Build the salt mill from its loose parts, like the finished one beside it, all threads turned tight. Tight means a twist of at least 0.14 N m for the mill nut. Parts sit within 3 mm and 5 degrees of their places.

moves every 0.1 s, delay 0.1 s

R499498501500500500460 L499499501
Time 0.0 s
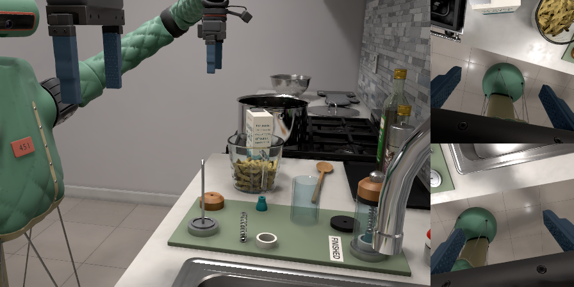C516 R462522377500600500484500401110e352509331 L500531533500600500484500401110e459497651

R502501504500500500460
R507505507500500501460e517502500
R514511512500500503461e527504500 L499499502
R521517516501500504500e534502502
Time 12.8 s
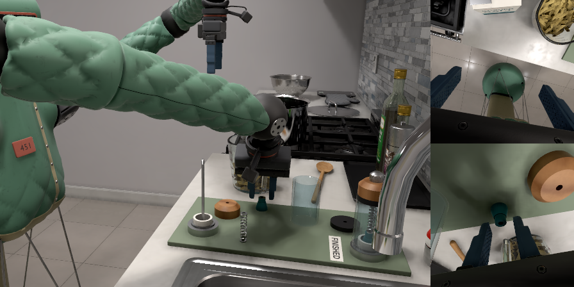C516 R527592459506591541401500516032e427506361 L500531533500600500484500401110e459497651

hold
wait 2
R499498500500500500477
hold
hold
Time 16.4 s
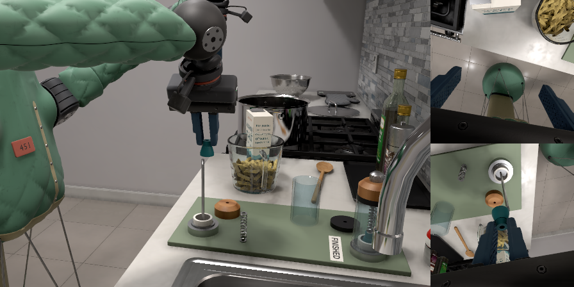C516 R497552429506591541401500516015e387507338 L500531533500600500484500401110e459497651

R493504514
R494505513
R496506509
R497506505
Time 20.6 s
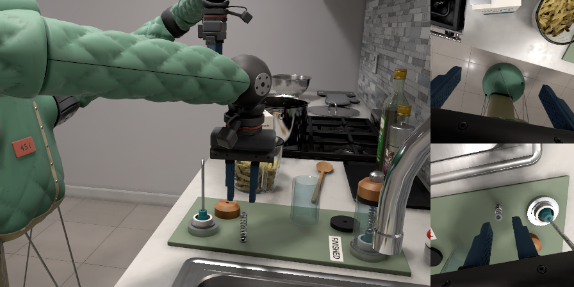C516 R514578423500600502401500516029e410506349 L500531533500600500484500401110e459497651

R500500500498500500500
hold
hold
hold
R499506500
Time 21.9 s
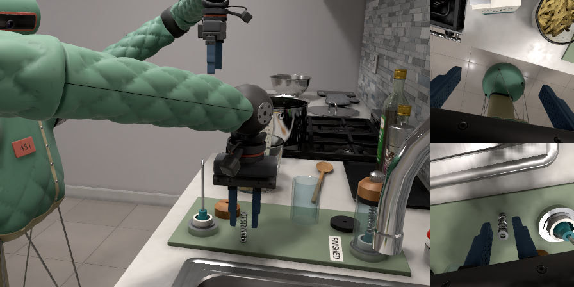C516 R514591422500600500401500516029e414509349 L500531533500600500484500401110e459497651

hold
R499498500500500500479
hold
hold
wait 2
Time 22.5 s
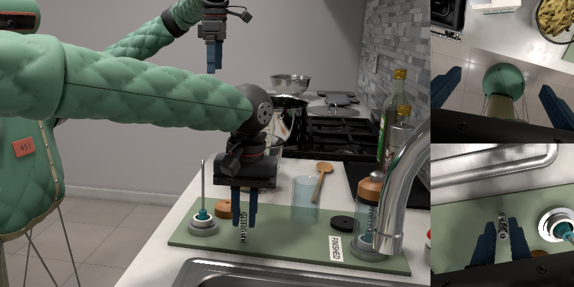C516 R514591422500600500401500516019e414509349 L500531533500600500484500401110e459497651

hold
R499498501
R499493501
R499488501
R499483501
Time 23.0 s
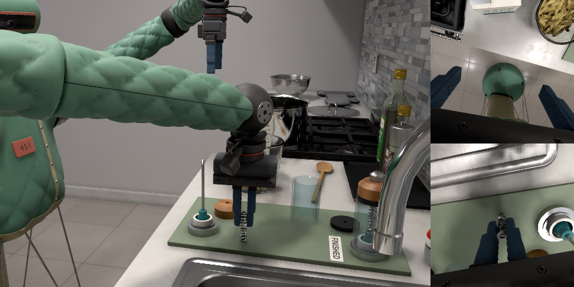C516 R514590422500600500401500516012e413509349 L500531533500600500484500401110e459497651

R498480501
R497472501
R494463503e498488505
R489457506e495483506
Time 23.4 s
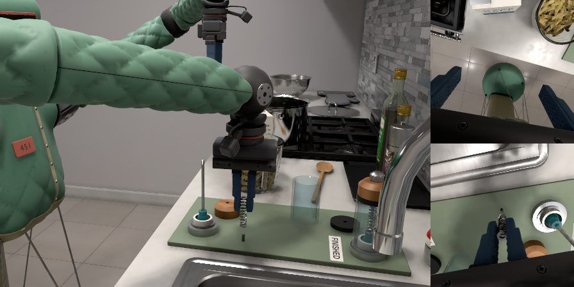C516 R514583422500600500401500516012e411506349 L500531533500600500484500401110e459497651

R483454509
R478457513
R475460515
R475467514e492487503
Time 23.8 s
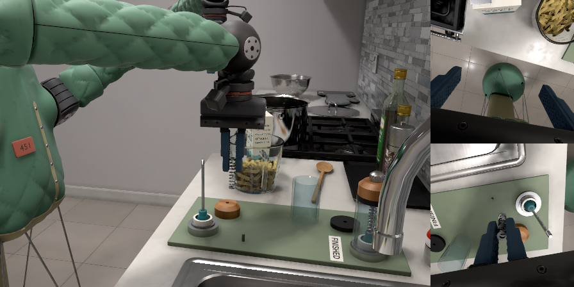C516 R507562426500600500401500516012e406499350 L500531533500600500484500401110e459497651

R477474513e493489503
R483482509e498494503
R489489506e501497502
R495494503
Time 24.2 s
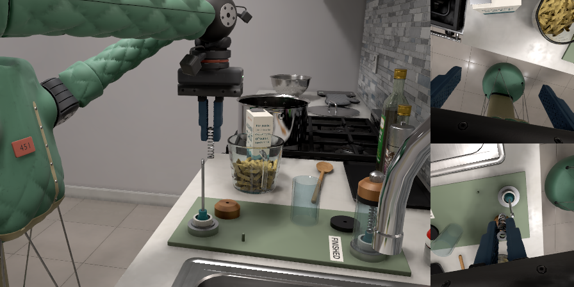C516 R499552431500600500401500516012e400495350 L500531533500600500484500401110e459497651

R498497501
hold
hold
R495502503
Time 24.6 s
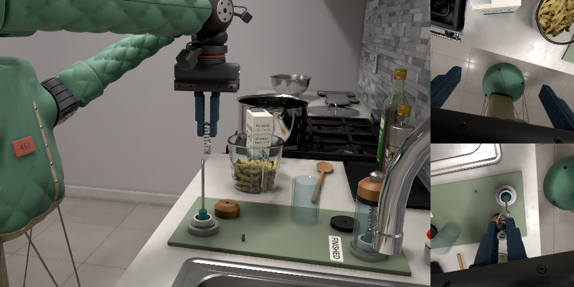C516 R497550432500600500401500516012e400494350 L500531533500600500484500401110e459497651

R492505506
R494506505
R497506502
R499506501
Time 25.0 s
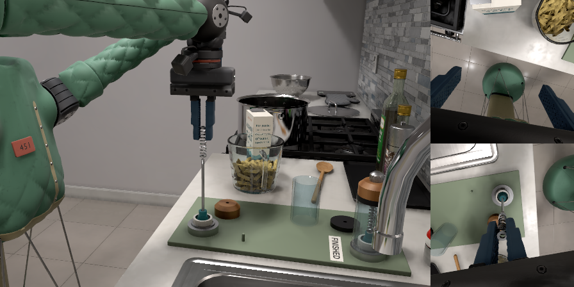C516 R495552433500600500401500516012e400494350 L500531533500600500484500401110e459496651

R499505501
R499502500
hold
hold
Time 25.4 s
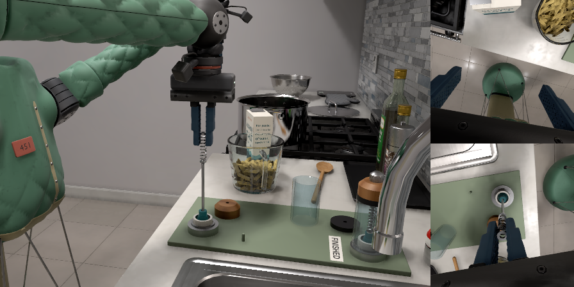C516 R495555433500600500401500516012e400495349 L500531533500600500484500401110e459497651

hold
R499506501
R499514501
R499523501e508507500
R498530500e509509500
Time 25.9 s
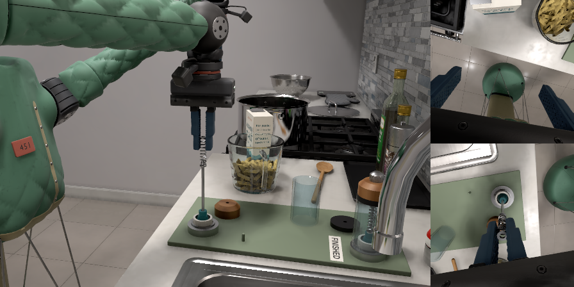C516 R495558433500600500401500516012e401497349 L500531533500600500484500401110e459497651

R498534501e511512498
R499533501e512513498
R499528501e511511499
R499521500e510510500
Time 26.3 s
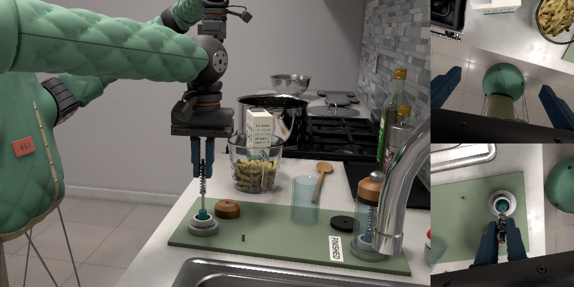C516 R495573433500600500401500515012e403501348 L500531533500600500484500401110e459496651

R499514500e509507501
R499508501
R499503501
hold
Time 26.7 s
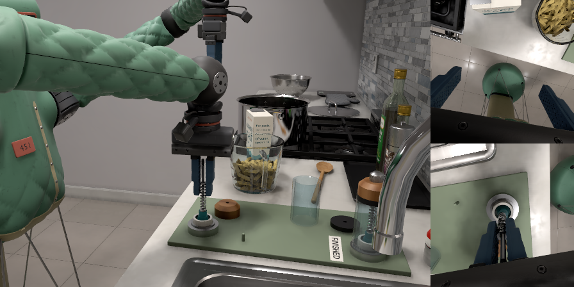C516 R495580433500600500401500516012e404504347 L500531533500600500484500401110e459497651

hold
R499500501500500500540
R499500501500500500540
R499500501500500500540
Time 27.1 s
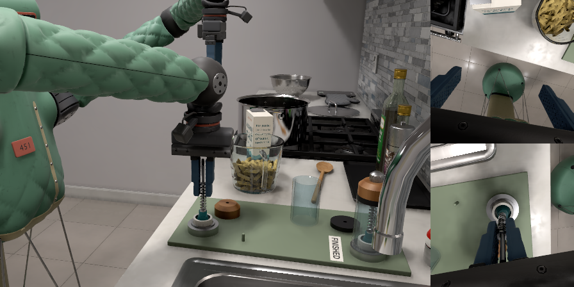C516 R495580433500600500401500516012e404504347 L500531533500600500484500401110e459497651

R499499500500500500540
R499498500500500500526
hold
hold
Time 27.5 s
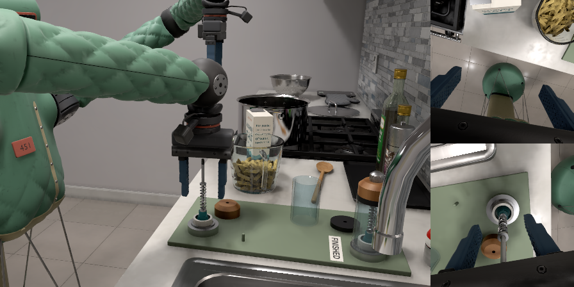C516 R495581433500600500401500516071e405504347 L500531533500600500484500401110e459497651

R499498501
R499494501
R499488501
R499478501
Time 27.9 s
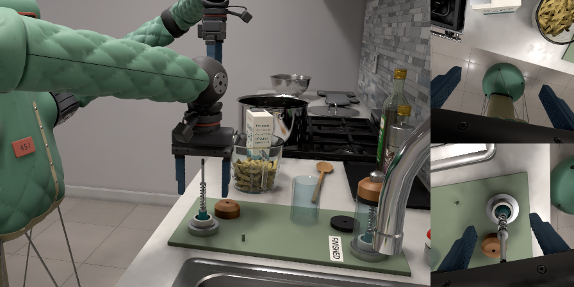C516 R495579433500600500401500516074e404504347 L500531533500600500484500401110e459497651

R500469501e500490505
R505462502e503486509
R515457504e510484514
R526463507e521486520
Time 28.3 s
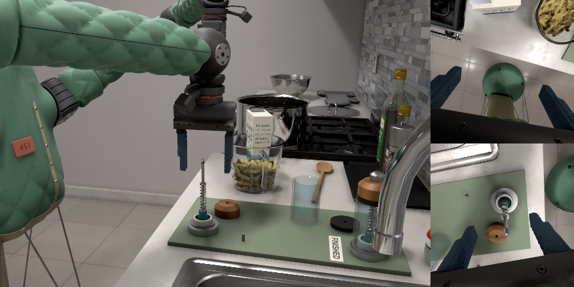C516 R497565433500600500401500516074e403499349 L500531533500600500484500401110e459497651

R538472509e530489524
R544485510e537494527
R546495510e539498528
R547503510e541502528
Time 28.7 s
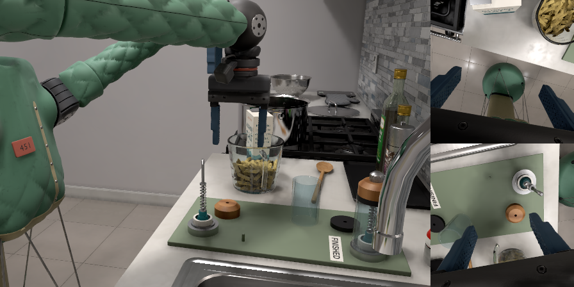C516 R514556437499600500401499516074e413494358 L500531533500600500484500401110e459497651

R546508510e542506528
R545514510e541510528
R544519509e540515527
R538520507e536516524
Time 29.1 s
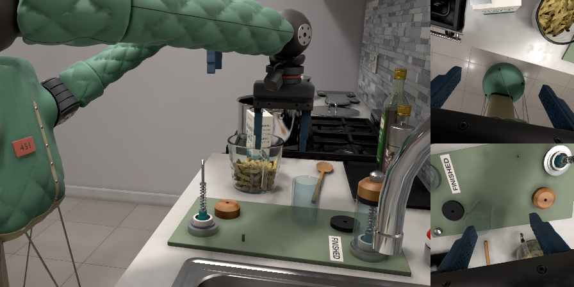C516 R535561442499600500401499516074e428495369 L500531533500600500484500401110e459496651

R530520506e530516520
R520518504e524515515
R511515502e517513510
R504508500
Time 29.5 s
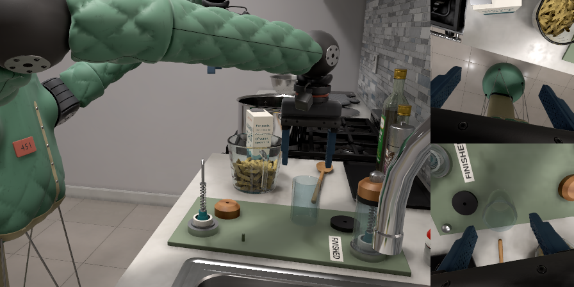C516 R547569444499600500401499516074e439499377 L500531534500600500484500401110e459496651

hold
hold
R499499499
hold
hold
